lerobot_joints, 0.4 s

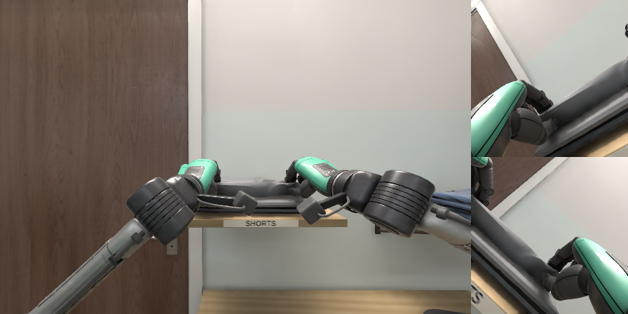R joints 95 53 -56 116 27 -52 50, 622 -120 1235, 83 15 -53, 49 25 84, 0, tips 19 45 121, 18 62 126, 4 59 125, -13 54 122, -28 56 110. L joints 81 27 -42 115 3 -76 48, 618 70 1235, 85 -6 -52, -52 3 -85, 3, tips 16 -43 122, 22 -62 126, 5 -60 126, -13 -57 122, -28 -57 109. Torso joints 188. Base. Head 2 -12. Camera 182 3 1308, 100 3 1, 3 -100 -1
{"right_j1.pos": 95.5, "right_j2.pos": 52.7, "right_j3.pos": -56.3, "right_j4.pos": 115.9, "right_j5.pos": 27.5, "right_j6.pos": -51.7, "right_j7.pos": 50.4, "right_grip.pos": 0, "right_thumb_x.pos": 18.7, "right_thumb_y.pos": 45.4, "right_thumb_z.pos": 121.5, "right_index_x.pos": 17.5, "right_index_y.pos": 62.0, "right_index_z.pos": 125.9, "right_middle_x.pos": 4.0, "right_middle_y.pos": 59.0, "right_middle_z.pos": 125.3, "right_ring_x.pos": -12.9, "right_ring_y.pos": 53.9, "right_ring_z.pos": 122.3, "right_little_x.pos": -27.7, "right_little_y.pos": 55.6, "right_little_z.pos": 109.6, "left_j1.pos": 80.8, "left_j2.pos": 26.7, "left_j3.pos": -41.6, "left_j4.pos": 115.2, "left_j5.pos": 3.4, "left_j6.pos": -75.7, "left_j7.pos": 47.9, "left_grip.pos": 3, "left_thumb_x.pos": 16.3, "left_thumb_y.pos": -42.7, "left_thumb_z.pos": 121.8, "left_index_x.pos": 21.7, "left_index_y.pos": -61.6, "left_index_z.pos": 125.6, "left_middle_x.pos": 4.8, "left_middle_y.pos": -60.4, "left_middle_z.pos": 125.5, "left_ring_x.pos": -13.1, "left_ring_y.pos": -56.7, "left_ring_z.pos": 122.0, "left_little_x.pos": -27.7, "left_little_y.pos": -56.8, "left_little_z.pos": 109.5, "t1.pos": 188.1, "forward.pos": 0.0, "left.pos": 0.0, "turn_left.pos": 0.0, "pan.pos": 2.0, "tilt.pos": -12.1}

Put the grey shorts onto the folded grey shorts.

{"right_j1.pos": 95.9, "right_j2.pos": 52.6, "right_j3.pos": -56.2, "right_j4.pos": 115.8, "right_j5.pos": 28.1, "right_j6.pos": -52.1, "right_j7.pos": 50.0, "right_grip.pos": 0, "right_thumb_x.pos": 17.2, "right_thumb_y.pos": 53.4, "right_thumb_z.pos": 117.5, "right_index_x.pos": 20.0, "right_index_y.pos": 50.0, "right_index_z.pos": 121.9, "right_middle_x.pos": 4.0, "right_middle_y.pos": 56.0, "right_middle_z.pos": 123.3, "right_ring_x.pos": -12.9, "right_ring_y.pos": 58.4, "right_ring_z.pos": 121.8, "right_little_x.pos": -27.7, "right_little_y.pos": 59.1, "right_little_z.pos": 109.6, "left_j1.pos": 81.6, "left_j2.pos": 26.4, "left_j3.pos": -41.3, "left_j4.pos": 114.9, "left_j5.pos": 4.3, "left_j6.pos": -76.4, "left_j7.pos": 47.4, "left_grip.pos": 0, "left_thumb_x.pos": 17.3, "left_thumb_y.pos": -52.2, "left_thumb_z.pos": 117.3, "left_index_x.pos": 20.7, "left_index_y.pos": -51.6, "left_index_z.pos": 122.1, "left_middle_x.pos": 4.3, "left_middle_y.pos": -55.9, "left_middle_z.pos": 123.5, "left_ring_x.pos": -12.6, "left_ring_y.pos": -58.7, "left_ring_z.pos": 122.0, "left_little_x.pos": -27.7, "left_little_y.pos": -60.8, "left_little_z.pos": 109.5, "t1.pos": 188.1, "forward.pos": 0.1, "left.pos": 0.0, "turn_left.pos": 0.0, "pan.pos": 2.0, "tilt.pos": -12.0}
